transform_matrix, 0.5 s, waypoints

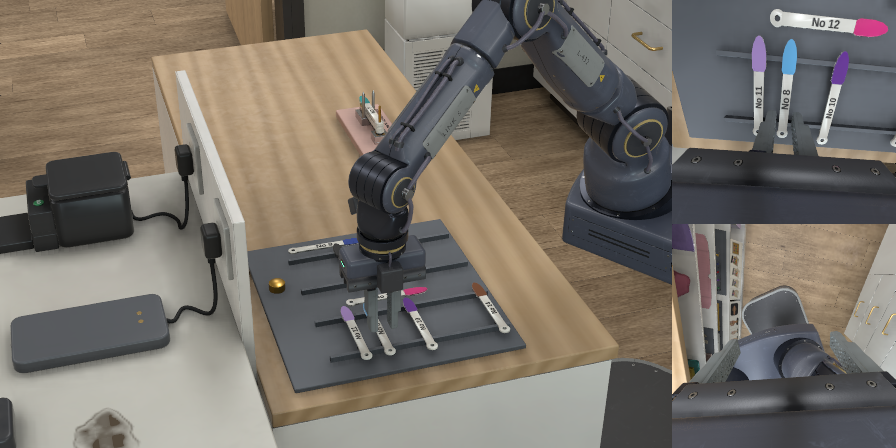R 251 -169 281, 0 0 -100, -31 -95 0, 110. L 148 688 49, 0 0 -100, -54 -84 0, 18. Base. Camera -666 1672 1000, 57 -63 -53, -75 -66 -2
right matrix: 0.952 -0.306 -0.003 0.251 -0.306 -0.952 0.003 -0.169 -0.003 -0.002 -1.000 0.281; gripper: 0.110
left matrix: 0.839 -0.545 -0.001 0.148 -0.545 -0.839 0.003 0.688 -0.003 -0.002 -1.000 0.049; gripper: 0.018
base: 0.000 0.000 0.000

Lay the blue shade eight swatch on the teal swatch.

right matrix: 0.952 -0.306 -0.003 0.251 -0.306 -0.952 0.003 -0.168 -0.004 -0.002 -1.000 0.281
left matrix: 0.835 -0.551 0.004 0.148 -0.551 -0.835 -0.002 0.687 0.004 0.000 -1.000 0.029
